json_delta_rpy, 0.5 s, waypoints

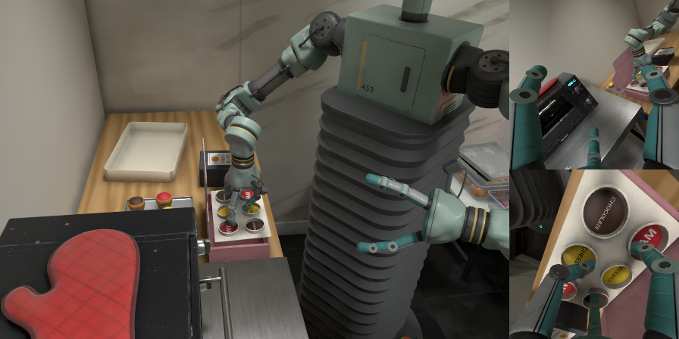R 375 -216 96, 0 0 -100, 79 -61 0, 74, tips 0 -6 145, 55 33 148, -55 33 147. L 453 200 388, 34 -94 -7, -94 -33 -4, 142, tips 0 82 147, 71 -41 147, -71 -41 147. Base. Camera 1061 483 870, -60 -58 -55, -70 71 3

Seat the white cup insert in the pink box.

{"right": {"position": {"x": 9.4, "y": -6.8, "z": -31.4}, "rotation": {"roll": -0.9, "pitch": -1.9, "yaw": 0.0}, "grip": 0.41, "thumb": {"thumb_x": 0.0, "thumb_y": 5.6, "thumb_z": -2.8}, "index": {"index_x": -3.8, "index_y": -3.6, "index_z": 0.6}, "middle": {"middle_x": 4.0, "middle_y": -3.8, "middle_z": 0.6}}, "left": {"position": {"x": -0.1, "y": 0.2, "z": 0.0}, "rotation": {"roll": 0.0, "pitch": -0.1, "yaw": 0.0}}, "base": {"forward": -0.1, "left": 0.1, "turn_left": 0.0}}
